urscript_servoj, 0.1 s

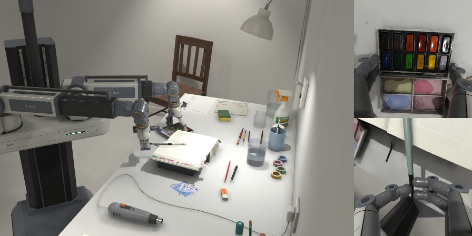R joints -53 92 217 25 -92 79, 352 402 66, -33 25 -91, 83 -38 -41, 1, tips 0 -11 129, 12 7 130, -12 7 130. L joints 73 89 38 -7 -80 122, 171 654 17, -7 19 -98, 97 25 -2, 121, tips 0 73 146, 12 -66 147, -12 -66 147. Torso joints 506. Camera 1662 -118 872, -80 41 -43, 44 90 3
servoj([-0.9262, 1.6084, 0.217, 0.4292, -1.6000, 1.3871]) # right
rq_move(253) # right
set_thumb([0.000, -0.011, 0.129]) # right
set_index([0.012, 0.007, 0.130]) # right
set_middle([-0.012, 0.007, 0.130]) # right
servoj([1.2665, 1.5525, 0.038, -0.1222, -1.3912, 2.1370]) # left
rq_move(10) # left
set_thumb([0.000, 0.073, 0.146]) # left
set_index([0.012, -0.066, 0.147]) # left
set_middle([-0.012, -0.066, 0.147]) # left
set_torso([0.506])

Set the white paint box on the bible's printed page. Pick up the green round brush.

servoj([-0.9264, 1.6168, 0.217, 0.4293, -1.6076, 1.3906]) # right
rq_move(255) # right
set_thumb([0.000, -0.006, 0.126]) # right
set_index([0.012, 0.003, 0.128]) # right
set_middle([-0.012, 0.003, 0.128]) # right
servoj([1.2682, 1.5538, 0.037, -0.1218, -1.3919, 2.1367]) # left
rq_move(40) # left
set_thumb([0.000, 0.063, 0.149]) # left
set_index([0.012, -0.055, 0.149]) # left
set_middle([-0.012, -0.056, 0.149]) # left
